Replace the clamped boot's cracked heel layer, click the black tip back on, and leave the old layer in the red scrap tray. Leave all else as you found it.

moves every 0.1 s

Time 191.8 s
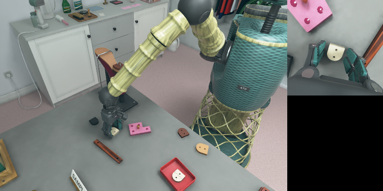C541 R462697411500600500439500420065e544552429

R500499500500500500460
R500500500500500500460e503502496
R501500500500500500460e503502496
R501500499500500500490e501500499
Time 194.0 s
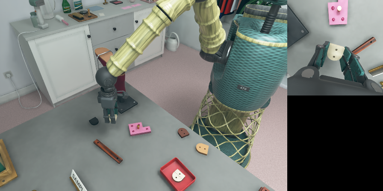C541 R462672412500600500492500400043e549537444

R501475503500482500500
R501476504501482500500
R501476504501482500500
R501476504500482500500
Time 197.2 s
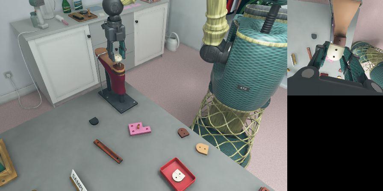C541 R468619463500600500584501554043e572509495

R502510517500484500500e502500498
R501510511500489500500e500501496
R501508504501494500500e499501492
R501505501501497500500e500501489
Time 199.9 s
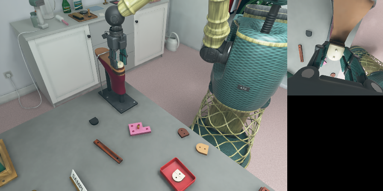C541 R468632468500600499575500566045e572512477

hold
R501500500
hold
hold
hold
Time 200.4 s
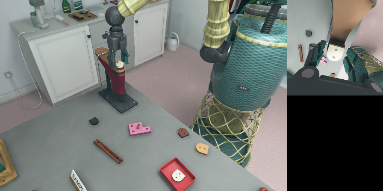C541 R468632468500600499575500566064e572512477

R501490500e507501489
R500480499e514503479
R497475494e514507471
R492475489e508508474
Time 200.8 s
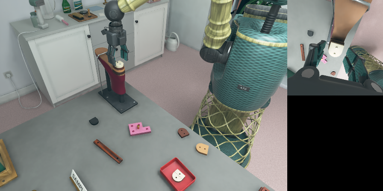C541 R468626467500600499575501566064e577514469

R481479478e494509481
R472485468e482511484
R467496461e473514482
R465506459e468517480
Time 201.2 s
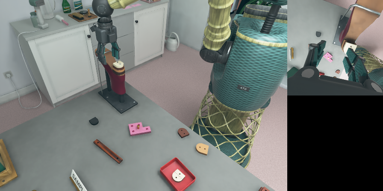C541 R458618457500600500575500566064e570519461

R467518462e467520480
R470528465e467523480
R474537469e468523481
R478543474e470523483
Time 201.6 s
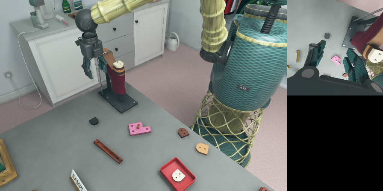C541 R443630439501600500575499566064e556529452

R482547479e472523485
R485551483e474523486
R489553487500499501500e475523487
R492554490e477523488
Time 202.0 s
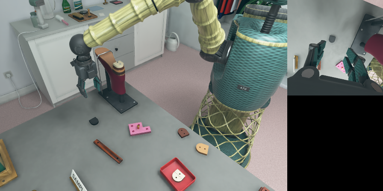C541 R437648432500600500575500566064e544539445

R494554492e478523489
R496554495e478523490
R498553496e479522492
R499548498e481521494
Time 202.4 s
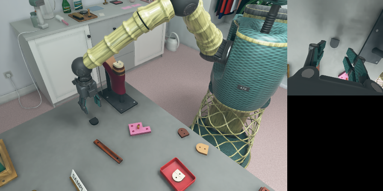C541 R434675429500600500575500567064e534550440

R500535499e486516495
R500521500e491510497
R501510500e495505499
R501504500e498502500
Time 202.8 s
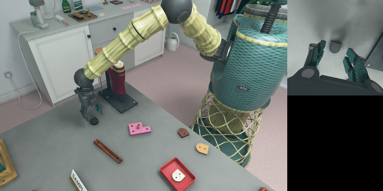C541 R434686429500600500575500567064e530555439

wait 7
R501499500
hold
hold
R501507499
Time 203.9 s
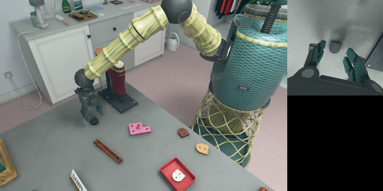C541 R434686429500600500575500567064e530555439

R501515499
R501520499
R500520500e493511497
R500516500e494509497
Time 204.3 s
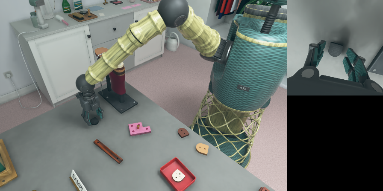C541 R434694429500600500575500567064e527559438

R501511500e495506498
R501505500e497503500
Re499501500
hold
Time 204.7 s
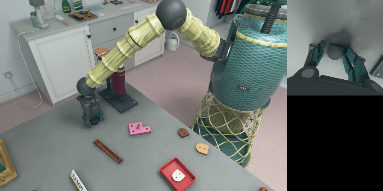C541 R434697429500600500575500567064e525560437

R501499500500500500460
R501500500500500500460
R500499500500500500460
R500499500500500500460
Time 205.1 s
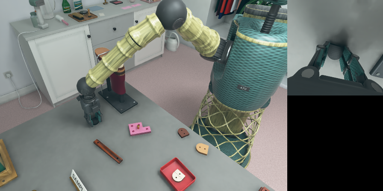C541 R434697429500600500575500567041e525560437

hold
hold
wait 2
R501489500
R501478500
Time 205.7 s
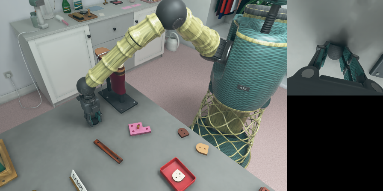C541 R434696429500600500575500567041e526559438

R501463501e514483504
R502453501e519479505
R503446502e522475507
R504444503e522475508
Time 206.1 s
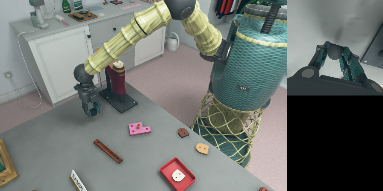C541 R434677429500600500575500567041e534550440

R504444505e522475510
R505445506e522476510
R507445509e523477511
R510445510e524477512
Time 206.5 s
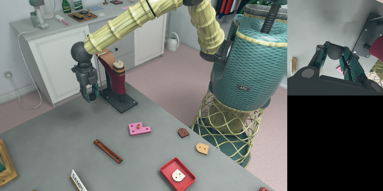C541 R437653432500600500574500567041e544539445

R512446513e525477514
R514448516e526477515
R518452520e527477517
R521455524e529477518
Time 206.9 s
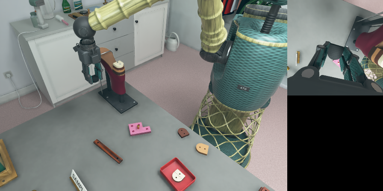C541 R443630438499600500574501567041e556529452

R526461530e531478519
R530469534e533478520
R534481538e533480520
R535492540e532483519
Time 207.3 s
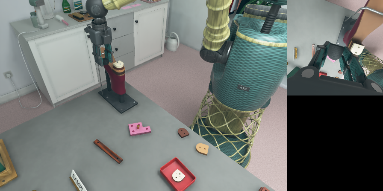C541 R455617453499600499574501567041e570519461

R533505538e526487517
R529515533e519490514
R519519522e509495508
R509516511e501499502
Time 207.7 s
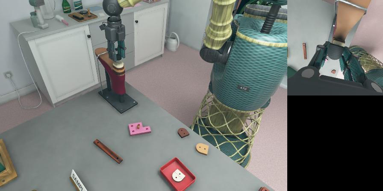C541 R468621467500600499574501567041e579514467

R503510503e499500499
R502505501500500500500e499500499
hold
hold
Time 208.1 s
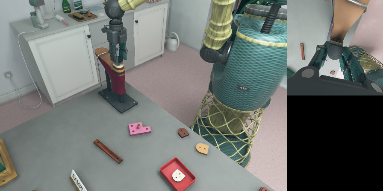C541 R469624468500600500574500567041e578514467

hold
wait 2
R500503499
R500506498
R500506499
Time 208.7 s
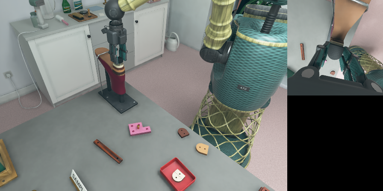C541 R468625467500600500574500567041e578515467

R500505500
R501505500
R501505500
R500504500
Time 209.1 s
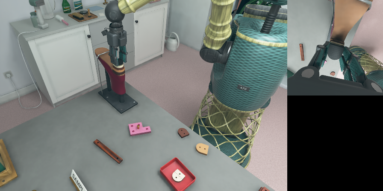C541 R468627467500600500574500567041e577515467

R500503500
hold
R501501499
hold
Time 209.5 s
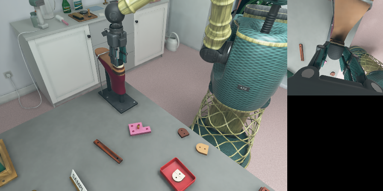C541 R468628467500600500574500567041e576515467

hold
R500504499
R500508499
R500511499
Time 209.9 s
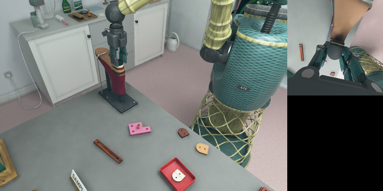C541 R468628467499600500574500567041e576515467

R500514499e495503496
R500516499
R500518499
hold
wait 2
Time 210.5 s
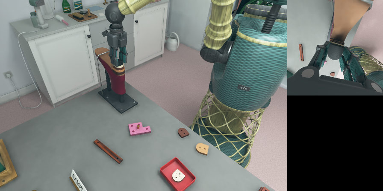C541 R468628467500600500574500567041e575515466

R500512499
R500506499
R500501499
R500497499
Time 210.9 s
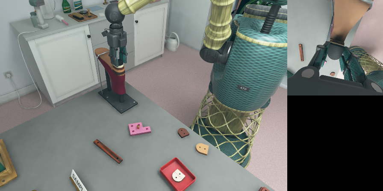C541 R468628467500600500574500567041e576515466

hold
hold
hold
R500496499500500500523
hold
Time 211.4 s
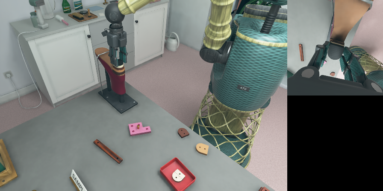C541 R468628467500600500574500567051e576515467

hold
R501500500
R501497500e502500499
R501490500e504499500
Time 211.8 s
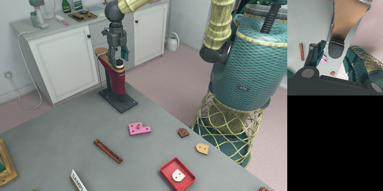C541 R468626467500600500574500567064e577515466

R501481500e508498502
R500471500e511497503
R500466500e513497503
R501465500e514501492
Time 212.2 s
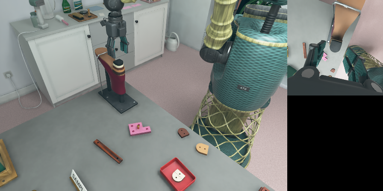C541 R468614467500600500574500567064e581514468

R501470500e512504484
R501479499e507502490
R500488500e503500498
hold
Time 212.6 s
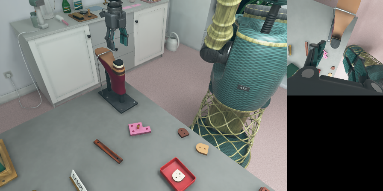C541 R468606467500600500574500567064e585514464

hold
hold
hold
hold
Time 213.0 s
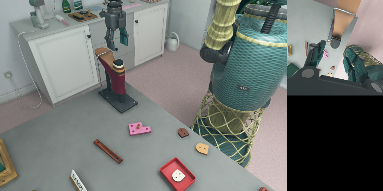C541 R468606467500600500574500567064e585514464

hold
hold
hold
hold
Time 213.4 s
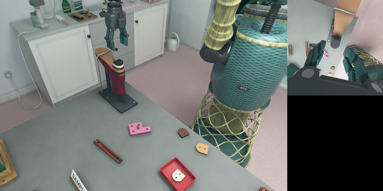C541 R468606467500600500574500567064e585514464

hold
hold
hold
hold
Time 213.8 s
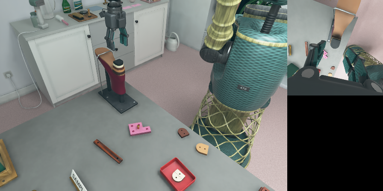C541 R468606467500600500574500567064e585514464

done
